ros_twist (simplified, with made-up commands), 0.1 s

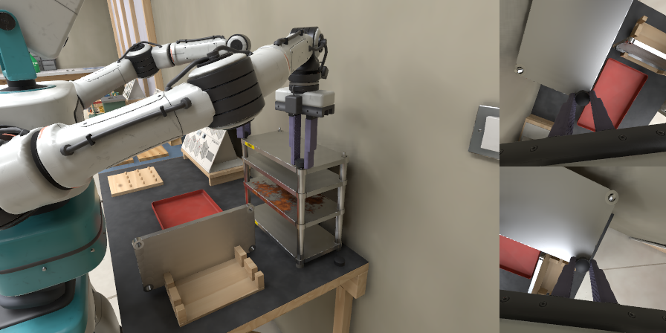R 587 -135 316, 0 1 -100, 28 -96 -1, 28. L 577 165 316, 0 0 -100, -83 -55 0, 28. Base. Camera 192 -678 582, 39 84 -38, 89 -44 -5

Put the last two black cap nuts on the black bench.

right_twist: {linear: {x: 0.000, y: -0.002, z: 0.009}, angular: {x: 0.00, y: 0.00, z: 0.17}}
right_gripper: {position: 0.000}
left_twist: {linear: {x: 0.000, y: 0.000, z: 0.005}, angular: {x: 0.00, y: 0.00, z: 0.17}}
left_gripper: {position: 0.000}
cmd_vel: {linear: {x: 0.000, y: 0.000}, angular: {z: 0.00}}
